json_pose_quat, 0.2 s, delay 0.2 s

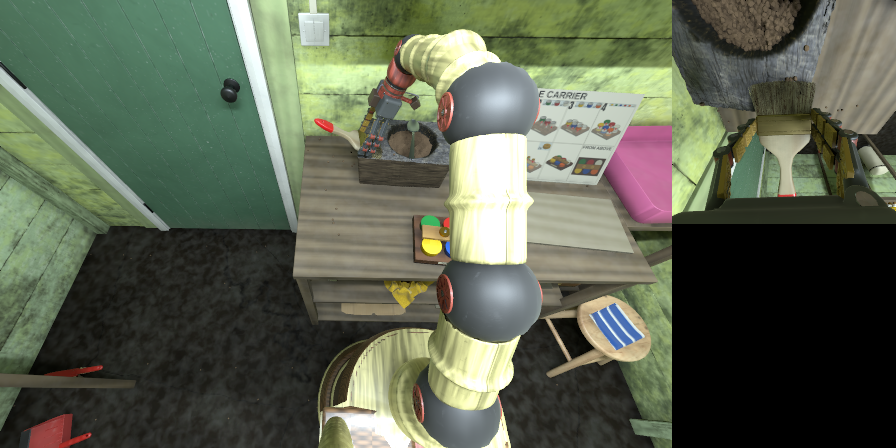R 732 125 981, -3 33 -94, -100 -10 0, 86. Base. Head 2 60. Camera 46 194 1631, 50 1 -87, 3 -100 0
{"arm": {"position": [0.732, 0.125, 0.981], "rotation": [0.113, -0.730, 0.663, 0.124], "gripper": 0.086}, "base": [0.000, 0.000, 0.000], "head": [0.030, 1.040]}

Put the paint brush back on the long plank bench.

{"arm": {"position": [0.725, 0.088, 0.980], "rotation": [0.099, -0.799, 0.578, 0.136], "gripper": 0.060}}
